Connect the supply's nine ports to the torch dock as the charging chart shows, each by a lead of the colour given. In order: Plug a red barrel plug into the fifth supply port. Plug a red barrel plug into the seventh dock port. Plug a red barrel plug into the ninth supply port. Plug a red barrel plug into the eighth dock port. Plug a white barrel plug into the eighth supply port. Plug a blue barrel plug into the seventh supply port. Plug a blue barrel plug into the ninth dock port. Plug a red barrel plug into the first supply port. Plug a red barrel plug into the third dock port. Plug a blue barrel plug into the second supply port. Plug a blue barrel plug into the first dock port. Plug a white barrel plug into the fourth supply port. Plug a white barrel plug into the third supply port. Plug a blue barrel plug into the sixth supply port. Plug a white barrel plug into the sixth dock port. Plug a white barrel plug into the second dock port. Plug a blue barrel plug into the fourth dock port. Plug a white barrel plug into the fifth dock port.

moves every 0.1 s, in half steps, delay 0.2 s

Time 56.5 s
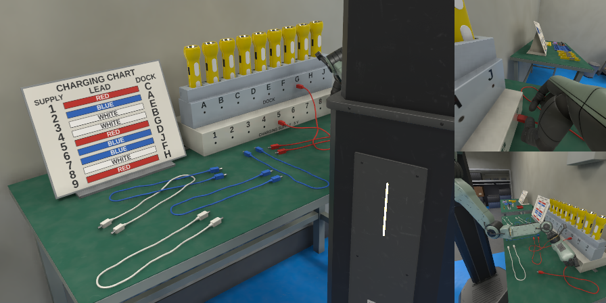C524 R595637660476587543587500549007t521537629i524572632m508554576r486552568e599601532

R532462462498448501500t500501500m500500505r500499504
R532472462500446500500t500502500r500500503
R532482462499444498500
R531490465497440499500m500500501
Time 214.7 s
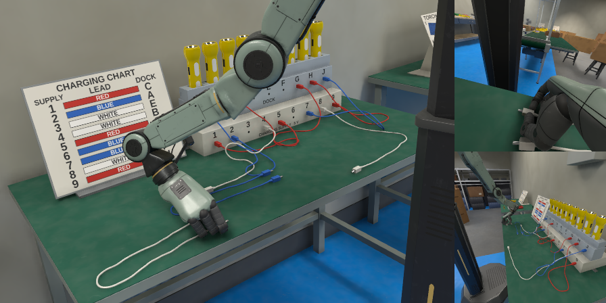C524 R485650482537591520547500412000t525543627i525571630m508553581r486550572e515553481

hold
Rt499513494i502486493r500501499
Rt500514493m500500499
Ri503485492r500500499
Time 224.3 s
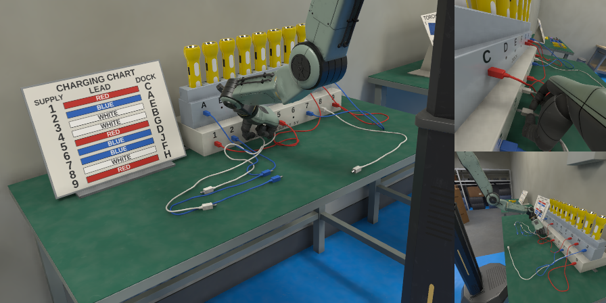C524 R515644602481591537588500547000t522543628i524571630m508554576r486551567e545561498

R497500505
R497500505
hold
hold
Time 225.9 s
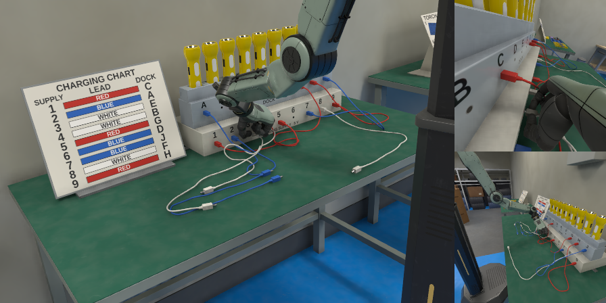C524 R512644607481591537589500546000t520544627i525571630m508554576r486551567e541558504

R501500496
hold
hold
Rt505520489i504480487
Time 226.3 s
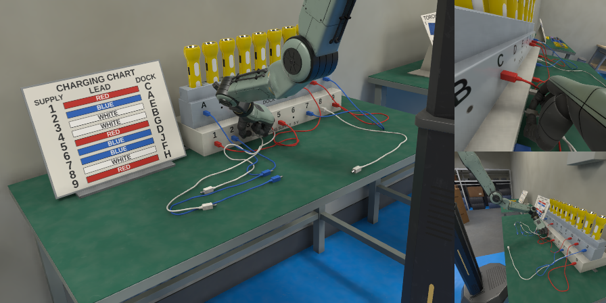C524 R511644606481591537589500546000t520544628i525571631m508554576r486551567e542558503

R500500500t504514493i502485491m500499503r500499503
Rt503502498i501496496m500498509r500498506
Rt503493501i500504499m500499508r500495509
Rt502492501i499506499m500498510r500497509
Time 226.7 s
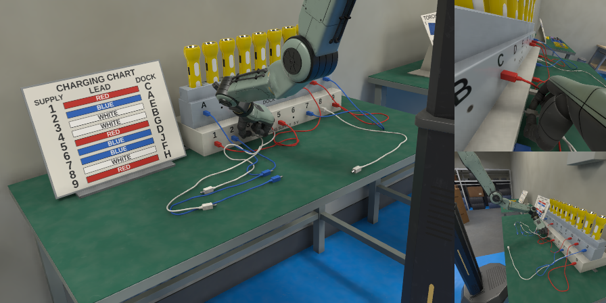C524 R511644606481591537589500546000t520544628i524571631m508554576r486551567e542558503

R501500502t501492502i499507501m500498505r500500507
R508504499t500496501i499504501m500500505
R515506495t500499500i500501501r500501502
R511504496503500501500i500499500
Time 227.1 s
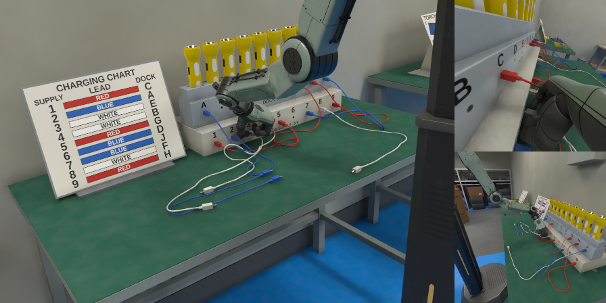C524 R511644606481591537589500547006t522538629i524575630m508552586r486547577e542558503

R504500499
Rt500501500
Rt500502500i500498500
Rt500505500i501495500
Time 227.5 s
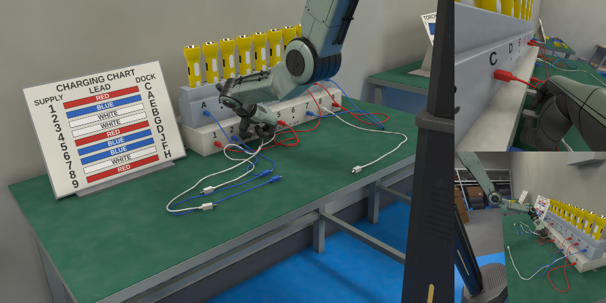C524 R514644606480590538589500547010t522535629i523577631m508552590r486548580e543559501

Rt500504500
Rt500498500i501495500
Ri500495500
Ri500495500
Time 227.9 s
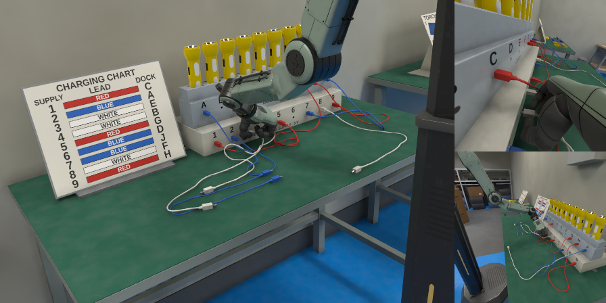C524 R514644606480590538589500547005t522539629i524573631m508552590r486548580e543559501

Ri500495500
Ri501495500
Ri501495500
Rt500501499i500499499
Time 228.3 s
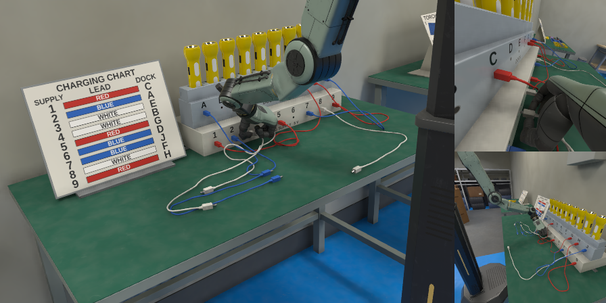C524 R514644606480590538589500547005t522535629i524567631m508552590r486548580e543559501

Rt501509496i501493495m500500498r500500498
Rt502517493i503487491m500499496r500500496
Rt502522490i504482488
Ri504481488m500500496r500500496
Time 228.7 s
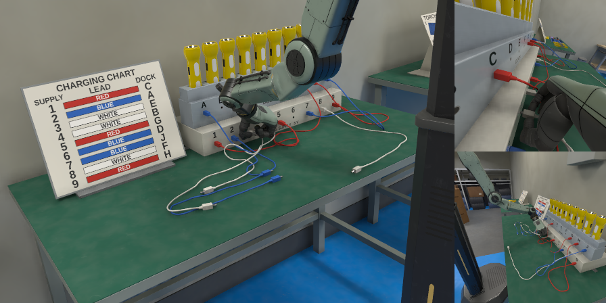C524 R514644606480590538589500546003t522536628i525565630m508552589r486548580e544559501

Rt503521490m500500496r500500497
Rm500500496r500500497
Rm500500496r500501497
Rt503521489i504481487m500500496r500501497
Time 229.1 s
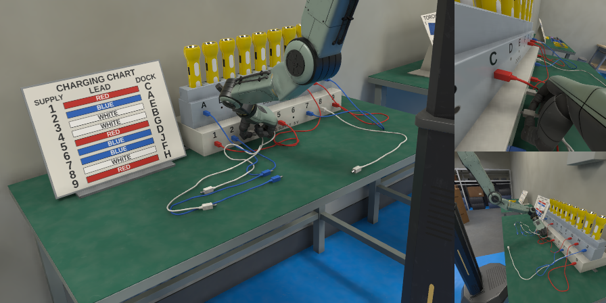C524 R514644606480590538589500546000t522538628i525564630m508552584r487548574e543559501

R497498503
R491496505m500500497r500501497
R489496506
R488498508500500500500m500501498r500501497
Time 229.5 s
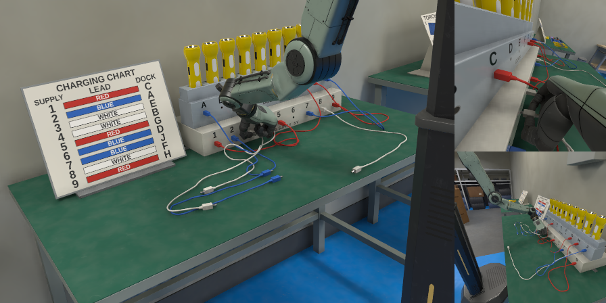C524 R514644606480590538589500546000t522539628i525564630m508552580r486549571e543559501

R489500510
R491500511m500502498r500502499
R492498513
R492496515
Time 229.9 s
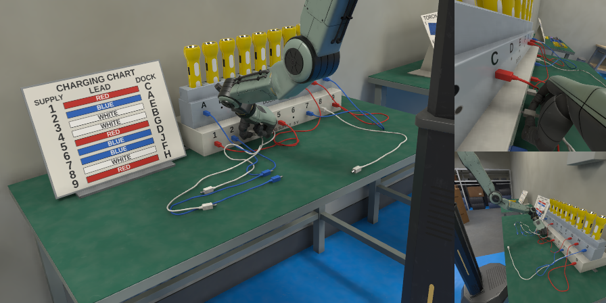C524 R513645606481591537589500546000t521539628i525564630m508553577r486550568e542559503

R488494514
R485494513
R483496514
R482496514
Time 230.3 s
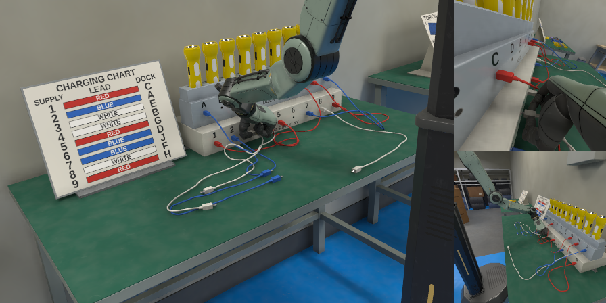C524 R513644606481591537589500546001t520539628i525564630m508554576r486552568e542558503

R482498516
R483498518
R485498520
R490496516
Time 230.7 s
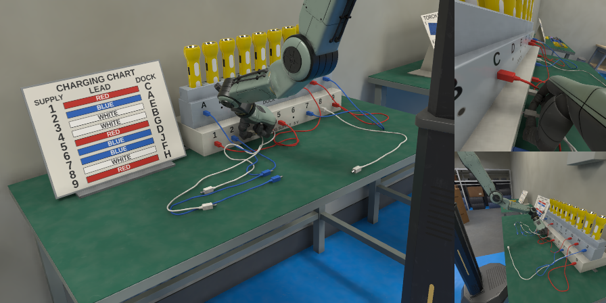C524 R513645607481591538589500546001t519540628i525564630m508554576r486552568e542558504

R494494506
R497494497
R497496497
hold
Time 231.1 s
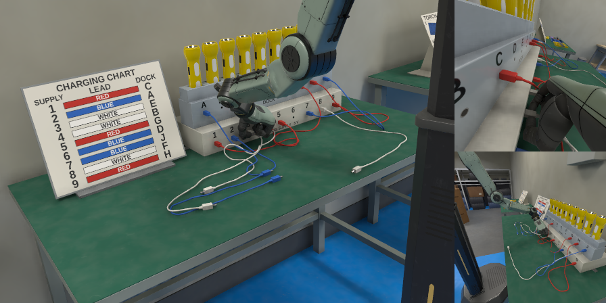C524 R512645608481591538589500546000t519540628i525564630m508554576r486552568e541558504

hold
R498498501t504519491i503482489m500500501r500499501
R500500500t503510496i501495495m500499506r500498505
R500500500t502499501i498509500m499501509r500499507
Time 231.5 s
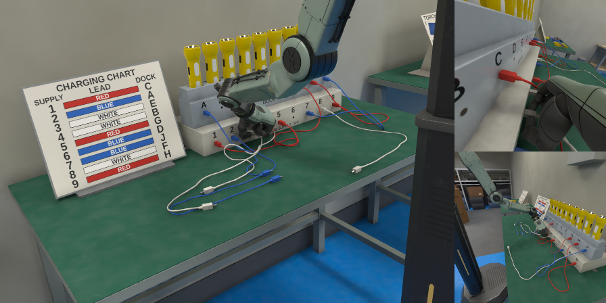C524 R513645607481591538589500546001t520539628i525564630m508554576r486552568e542558504

Rt502495502i498514500m499499511r500498510
Rt502494502i498514500m500499508r500498508
R502498499t501501500i499505501
R506482492t500501499i499504500m500500502
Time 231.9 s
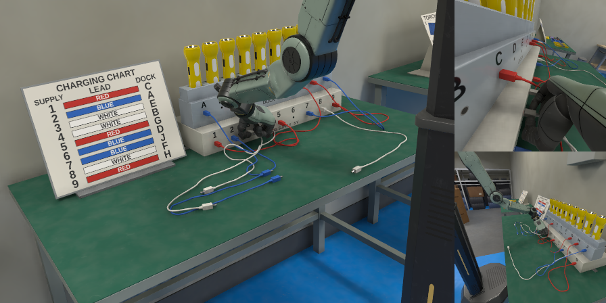C524 R512645607480591538589500546003t521539628i525568630m508554582r486550573e542558504

R509464482t500498499i499505500
R509450470t500492500i499509500
R508444460t500491502i499506500
R504442446t500494500i500502500
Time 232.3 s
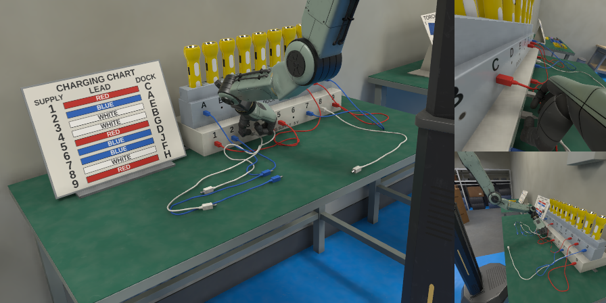C524 R514641605481591537589500546011t522536629i523580630m508553589r487548580e545560500

R492444425
R483454409
R478472413
R479488429
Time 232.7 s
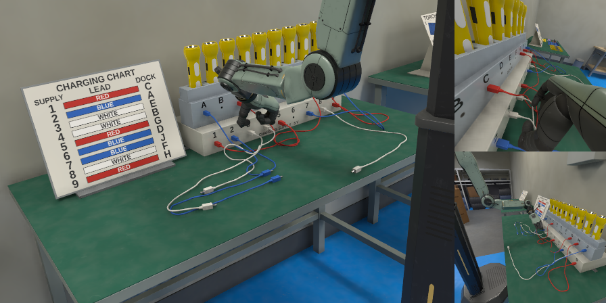C524 R514629595480591538589500546022t522528629i522586630m508553589r487548580e552564486

R483496449
R488500468
hold
R497500497
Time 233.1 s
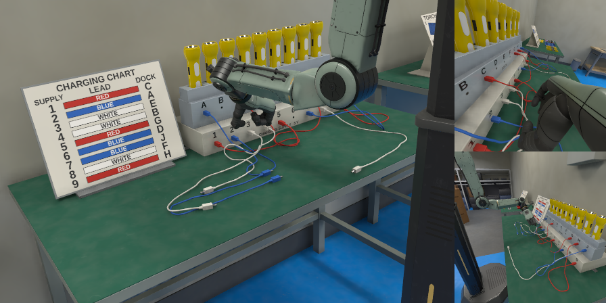C524 R510623577481590538589500546022t522528629i523585630m508553589r487548580e557566478

hold
R500500500
hold
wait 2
R501500502
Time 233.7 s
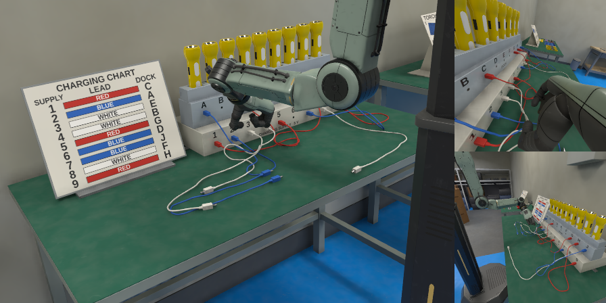C524 R509624575480591538589500546022t522528629i523585630m508553589r487548580e557566477

hold
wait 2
B493500500
B481500500
B469500501
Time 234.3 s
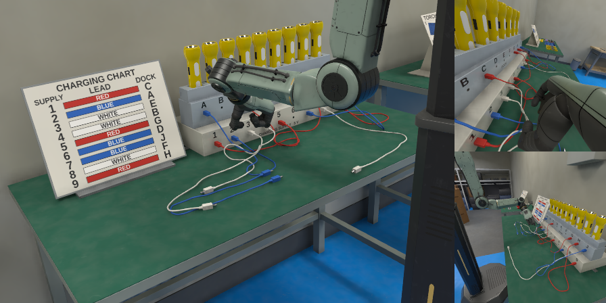C524 R509624575480591538589500546022t522528629i523585630m508553589r487548580e557566477

B463500501
B467500501
B478500500
hold
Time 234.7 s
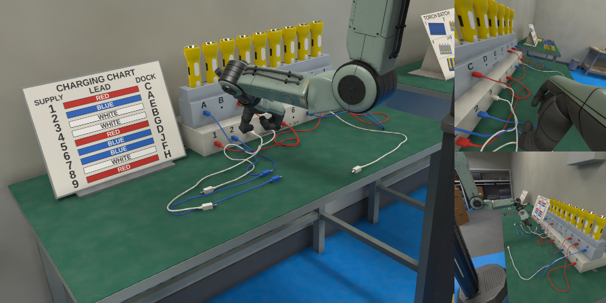C524 R518624567481591537589500546022t522528629i523585630m508553589r487548580e566566469

hold
hold
hold
hold
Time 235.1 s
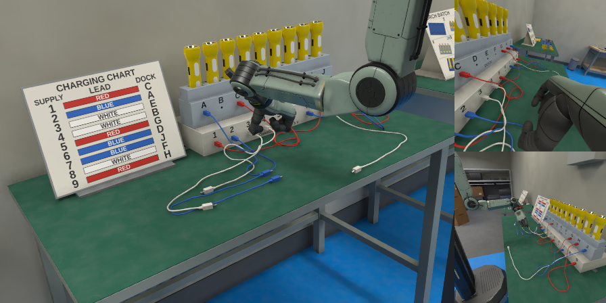C524 R522624564480591538589500547022t522528629i523585630m508553589r487548580e570566465

hold
hold
hold
R495500478500512500500
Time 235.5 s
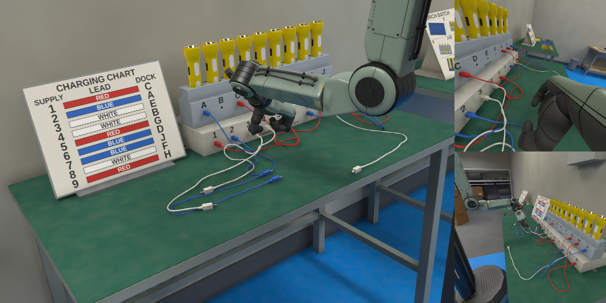C524 R522623563480591538589500546022t522528629i523585630m508553589r487548580e570566465

R495498451500528500500
R489500422500540500500
R483508402500548500500
R481532397497552499500
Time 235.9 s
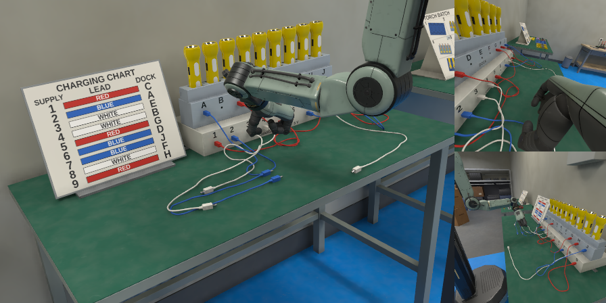C524 R521624560483591539592500540022t522528629i523585630m508553589r487548580e569566466

R483554402497552499500
R490568430497538499500
R495572459496524499500
R498560482496512501500
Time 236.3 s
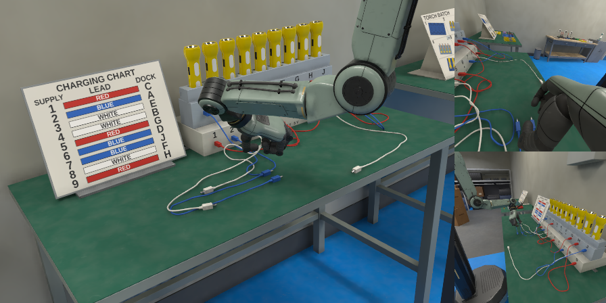C524 R519628540498590543600500505022t522528629i523585630m508553589r487548580e561565467

R500542494
R499522498
hold
hold
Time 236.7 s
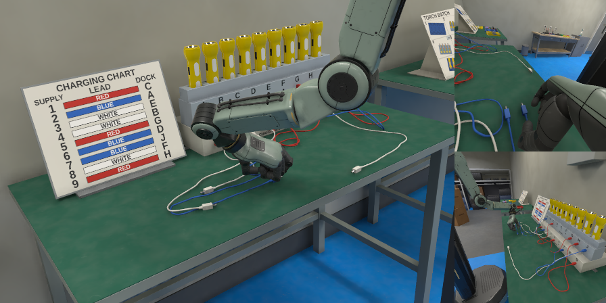C524 R518643532505590543599500489022t522528629i523585630m508553589r487548580e555563470

R502500499
hold
hold
R509502508
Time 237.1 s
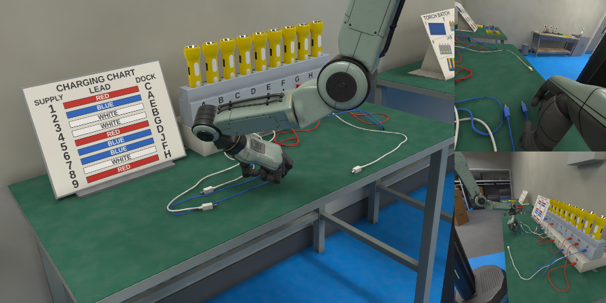C524 R518644531505591542599500489022t522528629i523585630m508553589r487548580e555563470

R518506515
R523516518
R523526518
R515530514
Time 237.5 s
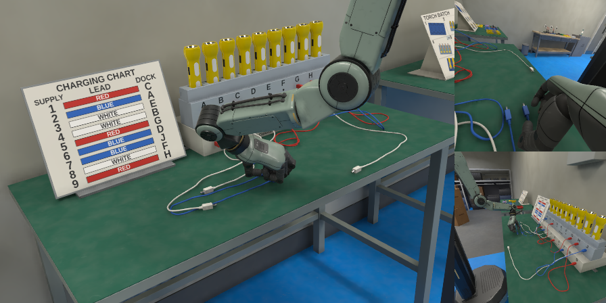C524 R521645534505591542599500489022t522528629i523585630m508553589r487548580e556564470

R506528506500504500500t500502500i500498500
R504516499500522500500t500505500i500495500
R501502497500524500500
R502502499i500495500
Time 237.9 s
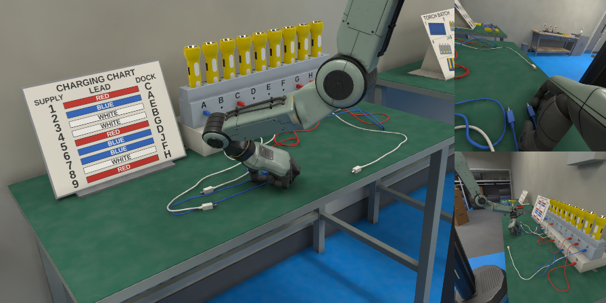C524 R523651536506591542599500486021t522528628i523584630m508553589r487548580e555563472

hold
Ri500497500
Rt500503500
Ri500499500
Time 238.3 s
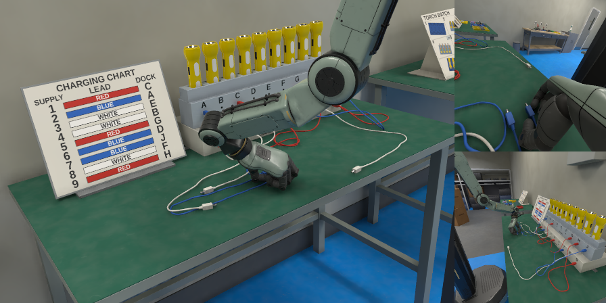C524 R523651536509591541597500478015t522531629i523579630m508553589r487548580e552562474

Rt500502499i501497499
R505504503t501509497i502490496m500500497r500500497
R508504506499498498500t501515494i503484493m500500496r500500496
Rt502520492i503482491
